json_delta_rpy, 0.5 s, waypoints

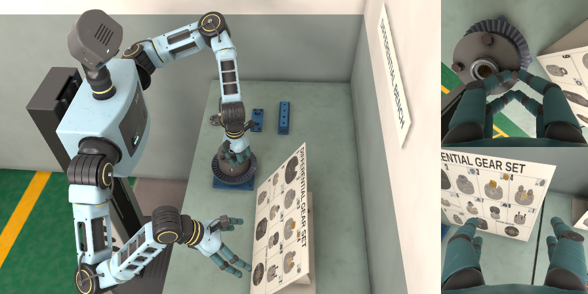R 469 -341 260, 69 19 -70, 27 -96 0, 112, tips 18 -66 131, 19 65 131, -19 65 132, -19 -66 131. L 415 44 138, 0 0 -100, 80 -60 0, 7, tips 19 11 131, 19 -12 130, -19 -5 128, -19 6 128. Base. Camera 576 -836 1223, -16 64 -75, 99 14 -8

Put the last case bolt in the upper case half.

{"right": {"position": {"x": 0.1, "y": 0.4, "z": 0.0}, "rotation": {"roll": 0.0, "pitch": -0.1, "yaw": 0.0}, "thumb": {"thumb_x": -0.1, "thumb_y": -0.2, "thumb_z": -0.1}, "index": {"index_x": 0.0, "index_y": -0.3, "index_z": -0.1}, "middle": {"middle_x": 0.0, "middle_y": -0.1, "middle_z": -0.1}, "ring": {"ring_x": 0.0, "ring_y": 0.2, "ring_z": 0.0}}, "left": {"position": {"x": -6.6, "y": 10.6, "z": 2.6}, "rotation": {"roll": 0.0, "pitch": 0.0, "yaw": -34.9}, "grip": 0.07, "thumb": {"thumb_x": 0.1, "thumb_y": 2.6, "thumb_z": 0.2}, "index": {"index_x": 0.0, "index_y": -2.4, "index_z": 0.1}, "middle": {"middle_x": 0.0, "middle_y": -2.3, "middle_z": 0.2}, "ring": {"ring_x": 0.0, "ring_y": 2.1, "ring_z": 0.1}}, "base": {"forward": -0.1, "left": 0.0, "turn_left": 0.0}}
